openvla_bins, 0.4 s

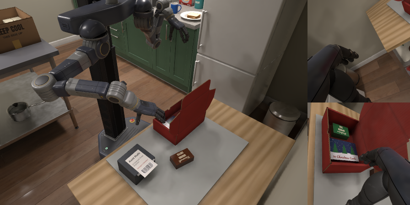R -19 82 947, 8 74 66, 97 -20 11, 96, tips 15 -12 123, 21 106 124, 4 106 125, -12 107 122, -28 104 102. L 156 -412 1342, 11 81 57, -75 -30 58, 96, tips 15 11 123, 21 -105 125, 4 -105 125, -13 -105 122, -28 -103 103. Base. Camera 1618, -1 -76 -65

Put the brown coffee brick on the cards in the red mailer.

124 170 72 125 116 131 255 128 128 128 128 128 128 128 128 128 128 128 128 128 128 128 128 128 128 128 128 128 255 128 128 128 128 128 128 128 128 128 128 128 128 128 128 128 128 128 128
